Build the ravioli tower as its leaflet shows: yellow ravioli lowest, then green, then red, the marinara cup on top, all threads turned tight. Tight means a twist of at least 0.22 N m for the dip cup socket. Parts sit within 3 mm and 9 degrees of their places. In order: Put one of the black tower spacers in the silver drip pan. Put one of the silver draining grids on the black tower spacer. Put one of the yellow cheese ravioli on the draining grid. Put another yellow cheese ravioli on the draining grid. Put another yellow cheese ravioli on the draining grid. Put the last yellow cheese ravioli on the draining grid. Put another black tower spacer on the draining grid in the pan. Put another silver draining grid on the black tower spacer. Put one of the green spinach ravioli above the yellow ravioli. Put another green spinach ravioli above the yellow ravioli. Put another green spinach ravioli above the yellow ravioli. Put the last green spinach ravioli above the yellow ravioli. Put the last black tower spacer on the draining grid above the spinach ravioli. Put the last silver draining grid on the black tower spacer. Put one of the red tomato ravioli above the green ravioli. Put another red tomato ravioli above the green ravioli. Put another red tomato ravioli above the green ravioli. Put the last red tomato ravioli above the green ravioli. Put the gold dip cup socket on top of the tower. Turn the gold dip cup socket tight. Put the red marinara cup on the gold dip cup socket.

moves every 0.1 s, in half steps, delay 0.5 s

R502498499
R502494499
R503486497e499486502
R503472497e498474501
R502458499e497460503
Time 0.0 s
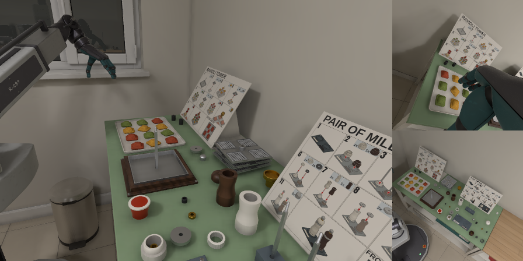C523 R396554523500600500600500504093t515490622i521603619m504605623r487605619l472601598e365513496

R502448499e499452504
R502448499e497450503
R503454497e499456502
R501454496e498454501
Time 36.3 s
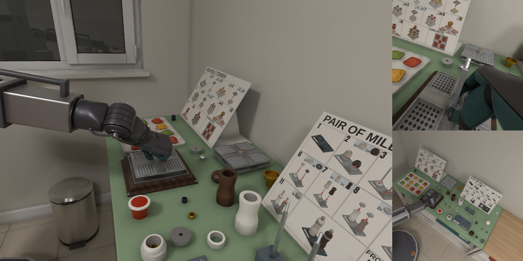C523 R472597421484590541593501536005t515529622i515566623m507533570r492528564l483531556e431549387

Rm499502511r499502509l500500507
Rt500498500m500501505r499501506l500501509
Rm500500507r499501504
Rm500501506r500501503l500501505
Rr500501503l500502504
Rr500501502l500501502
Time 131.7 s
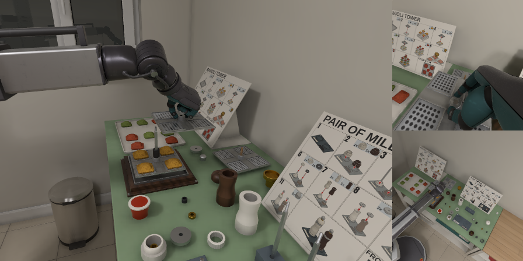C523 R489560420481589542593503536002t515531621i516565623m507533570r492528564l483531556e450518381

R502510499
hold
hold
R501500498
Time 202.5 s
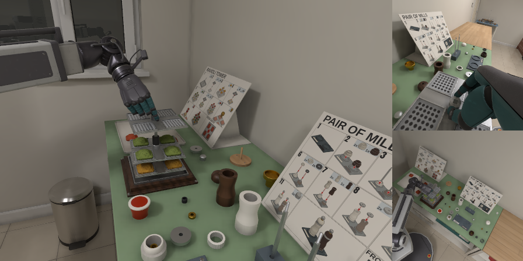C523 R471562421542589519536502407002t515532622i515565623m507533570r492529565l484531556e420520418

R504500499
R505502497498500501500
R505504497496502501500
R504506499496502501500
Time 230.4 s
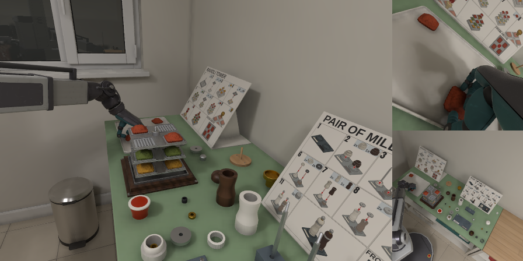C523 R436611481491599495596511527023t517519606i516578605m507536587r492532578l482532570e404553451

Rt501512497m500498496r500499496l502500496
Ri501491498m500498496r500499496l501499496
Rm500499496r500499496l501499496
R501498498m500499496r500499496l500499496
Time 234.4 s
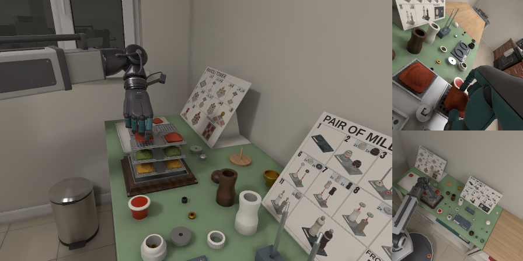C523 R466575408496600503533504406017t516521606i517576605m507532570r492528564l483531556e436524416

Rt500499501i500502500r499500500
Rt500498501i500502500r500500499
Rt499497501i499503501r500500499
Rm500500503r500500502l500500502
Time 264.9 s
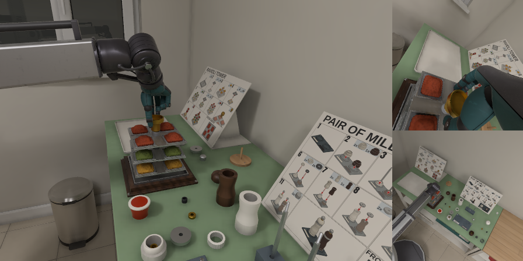C523 R470565421504600497505503600052t515515622i523582623m506582624r492531579l482532570e447516386

hold
R501500496t500501500i500498500
Rt500502500
R499502498
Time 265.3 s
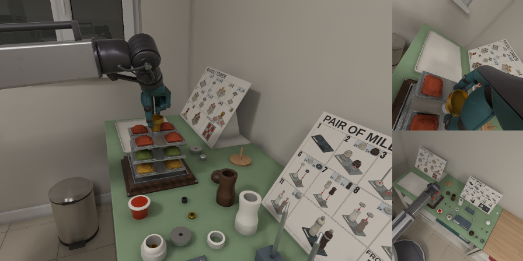C523 R470566420504600497505503600048t515517622i523580623m506582623r492531579l482532570e447516386

Ri500503500
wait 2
Rt500503500i500503500
R499500498i500503500
Rt499503500
Rt499503500i500503500
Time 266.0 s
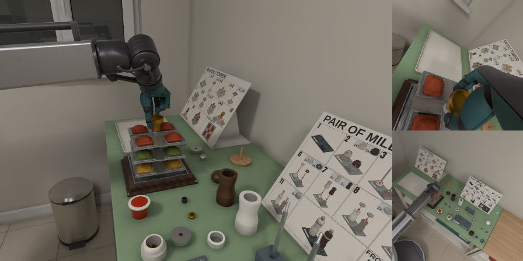C523 R469566420504600497505503600046t515519622i523578623m506582623r492531579l482532570e447517386

R501500496t500500499
Rt501506498i500498500m500495499r500500498l501500499
R499500498t501513496i500493500m500491498r500499496l501499496
R499500498t501516495i500491500m500489498l502499496
R501500498500522500500r500499496l502499496
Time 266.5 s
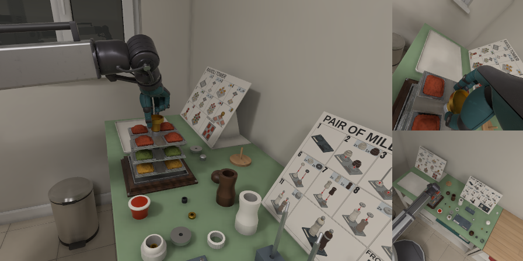C523 R469566420504600497505503600046t515522623i523584623m506582623r492531579l482532570e447517386

R501500498500562500500t501514496m500489498r500499496l502500496
R501500498498590499500t501515496i499495499m499486497r500499496l501499496
R499500496498598499500m499485497r500499496l501499496
R500500494500598500500t500513497i499494499m499484497r500499496l500499496
R500498494500600500500t500511497r500499496
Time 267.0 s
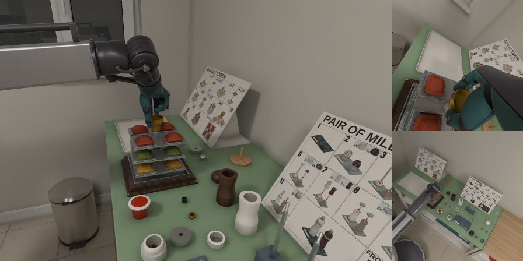C523 R469566420503600496507503600039t516525621i523578623m507581623r492530575l483531567e446517386

R500500494498600499500t499509498i499492500m499484497r500499496l500500498
R500502494498602499500r500499496l500501498
R500502492498600501500m499482497r500500496
R500502494498600501500m499484497l500501499
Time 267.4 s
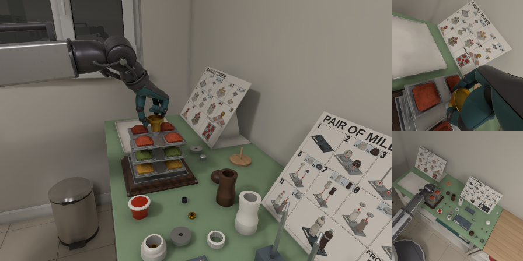C523 R469567421500600495566504575036t517529620i523578623m507583623r492529571l484530562e433517389

R500502494498602501500t497510497m499488498r500500497
R500502494498602501500
R500502494498602501500t495512496m500491498r500501497l501500500
R497502495498602501500
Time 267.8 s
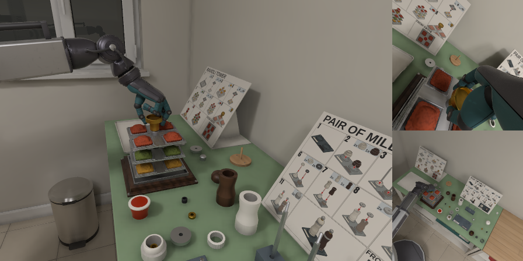C523 R469567421496600497599505511034t518530621i524579623m507580623r492528567l483530558e423517401

R495502496498600501500
R494502498498600501500t494511496
R496502501499576504500
R495500503499538504500
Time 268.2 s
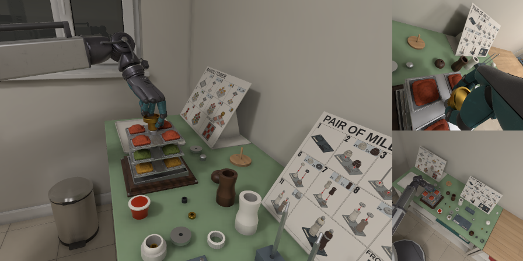C523 R469566422495600501580505440033t519528621i524577623m506577623r492528565l483531557e426517418

R493500502t498508498m499490498
hold
hold
Rt499504499i499497500m499495499r500500499
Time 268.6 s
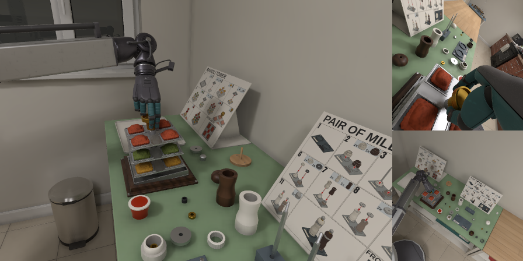C523 R470567421497600504519504402032t516530620i524577623m507577622r492529564l483531556e440517431

R498500501t500500499i500501500m501500500r500500499
Rt499500500m500501500r499500500
R498498499t499499500r499500500
R499496498i499498500m499500500r500500499
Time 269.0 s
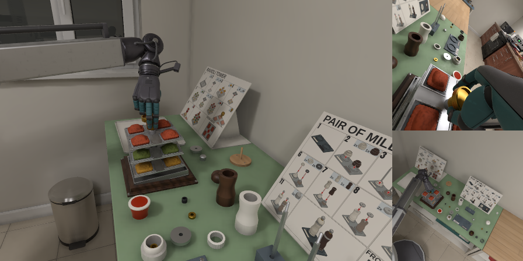C523 R470567421497600504510504401032t516530621i524577623m507577622r492529564l483531556e445517433

Rt498501499i499497500m500501500r500500499
Rt498499499i498501500m500505500r500500501l500500501
R499496496t497489499i498504500m500508500r499501505l500500502
Rt498485499i498506499m499509500r499501506l499500508
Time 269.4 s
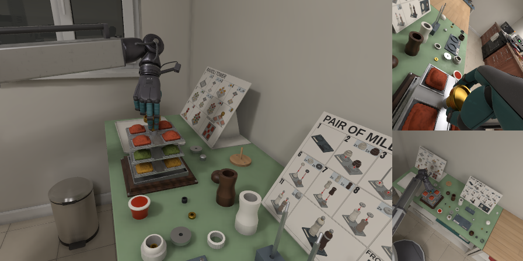C523 R470567422496600504510504401038t517527621i525582623m508579623r492529564l483531556e445517433

Rt498484499m499505500l500499508
R502500499t500493501i500501500m499501500r500500506l499501509
Rt501499501i500498501m500499500r500500505l500501505
Rt501502501i501497501m500498500r500501503l500502505
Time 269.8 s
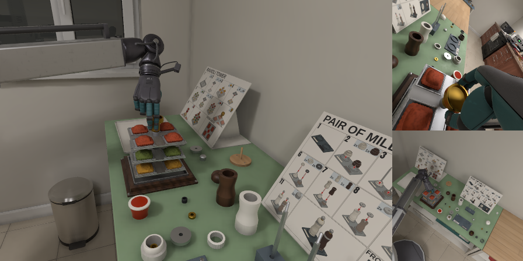C523 R470567422496600504510504401045t516522621i525584623m507582623r492529565l483531557e445517433

Rm500498500r500501502
Rm500498500r500501502
Rr500501502l500501502
hold
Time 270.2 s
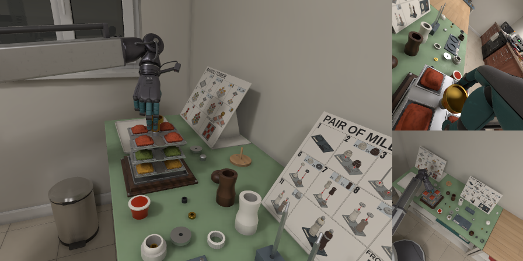C523 R470567421496600504510504401066t514507621i523588623m506588623r492530574l482531566e445517433

Rl500500502
R505494497499494498500
R511484499495482494500
R513482500493456494500
R507490498497422497500
R501498496501398498500
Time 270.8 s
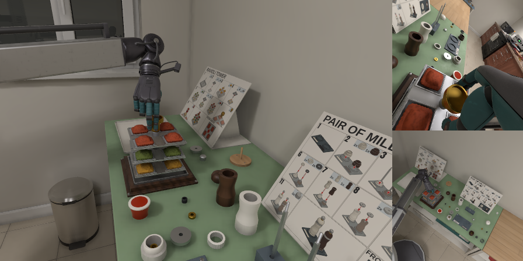C523 R470567421496600504510504401061t515510622i524586623m506586623r492531578l482532570e446517433

R499500498502390499500
R501500498502390501500
R501500498502392501500
R501500498502392501500
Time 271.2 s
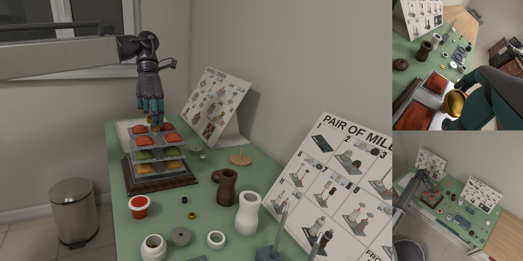C523 R472564421499600500534500406061t515509622i524586623m506586623r492531579l482532571e442516432

R501500498502390501500
R501498496502390499500
R501498496502392499500
R501498496502392501500
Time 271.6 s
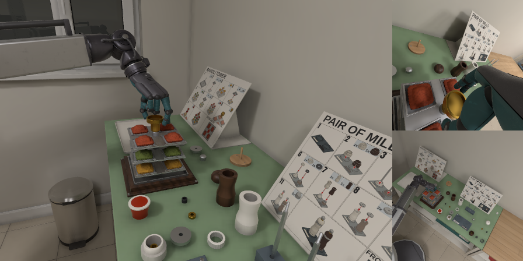C523 R472564421497600499592502460061t515509622i524586623m506586623r492531579l482532571e427516418

R502498499502390501500
R502498499502392501500
R502500499501392502500
R501500496501416502500t500503500i500499500m500497500
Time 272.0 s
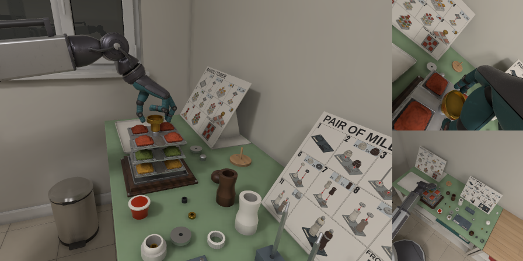C523 R472564421498600496591503540061t515509622i524586623m506586623r492531579l482532571e426516399

R501498496504460501500t500504500i500498500m500495500
R501498498502488501500t500504500m500495500
Rt500503500i500498500m500495500
Ri500498500m500495500
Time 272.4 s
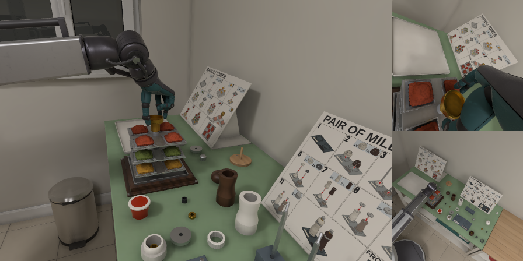C523 R472564421502600495533504594061t515509622i524586623m506586623r492531579l482532571e440515388

Rt500497500m500495500
Rt500497500i500498500m500495500
Rm500495500
Rm501500500
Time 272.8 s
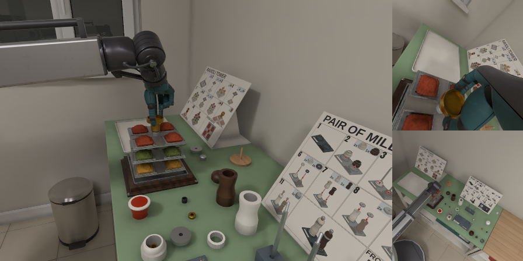C523 R472564421503600496504504600054t515513622i524584623m506581623r492531579l482532571e450515387

Ri500499500m500501500
Ri500498500
hold
hold
hold
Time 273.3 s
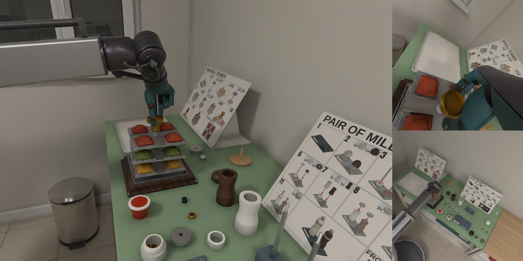C523 R472564422503600496504504600052t515510622i524581623m506575623r492531579l482532571e450515387

Ri500499500
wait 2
Ri500499500
hold
Ri500499500
Ri500498500
Ri500495500
Ri500492500
Rt500501500i500496500m500499500
Rt500508499i499494499m500495499r500499498l501500499
Rt501515498i499490498m500492498r500499496l501499496
Rt501518497i498488498m500491497l502499496
Rr500499496l502499496
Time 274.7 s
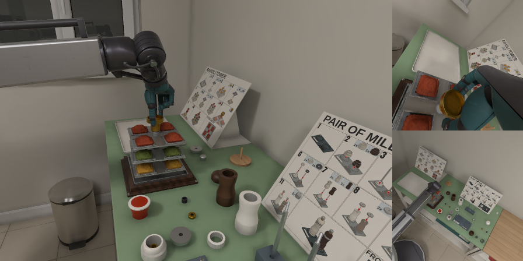C523 R472564422503600496504504600050t515510622i524576623m506576623r492531579l482532571e450515387

R501500498500522500500t501517497i498486498m500490498r500499496l502500496
R501500498500562500500r500499496l501499496
R501500498498590499500i499486498r500499496l501499496
R501500498498598499500r500499496l501499496
R500500500500598500500t503518496r500499496
